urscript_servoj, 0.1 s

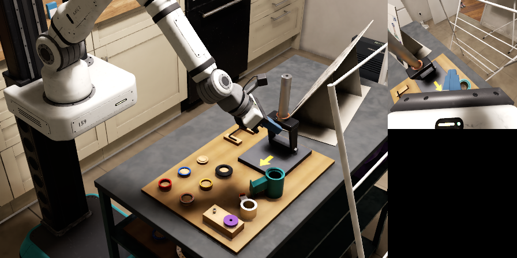R joints -8 38 102 88 31 60, 704 205 205, 47 59 -66, 78 -62 0, 0. Torso joints 568. Base. Camera 1266 -724 969, -55 60 -58, 74 67 -2
servoj([-0.1360, 0.6637, 1.7724, 1.5404, 0.5456, 1.0402])
rq_move(255)
set_torso([0.568])
set_base([0.000, 0.000, 0.0000])

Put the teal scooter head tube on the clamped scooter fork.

servoj([-0.1361, 0.6711, 1.7772, 1.5731, 0.5342, 1.0177])
rq_move(162)
set_base([0.000, 0.000, -0.0001])
